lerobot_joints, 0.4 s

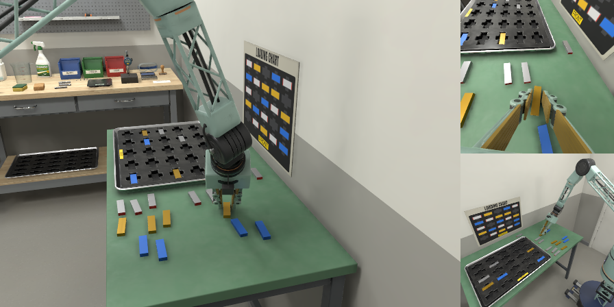R joints -2 50 108 75 35 -141, 820 213 38, 14 56 -82, 97 -26 -1, 29. Torso joints 227. Base. Camera 534 -812 651, 26 88 -39, 96 -28 0
{"j1.pos": -2.0, "j2.pos": 50.2, "j3.pos": 108.3, "j4.pos": 74.9, "j5.pos": 34.7, "j6.pos": -141.5, "grip.pos": 16, "t1.pos": 227.0, "forward.pos": 0.0, "left.pos": 0.0, "turn_left.pos": 0.0}

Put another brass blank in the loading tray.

{"j1.pos": -2.0, "j2.pos": 50.7, "j3.pos": 108.4, "j4.pos": 75.9, "j5.pos": 34.5, "j6.pos": -142.6, "grip.pos": 16, "t1.pos": 227.0, "forward.pos": 0.0, "left.pos": 0.0, "turn_left.pos": 0.0}
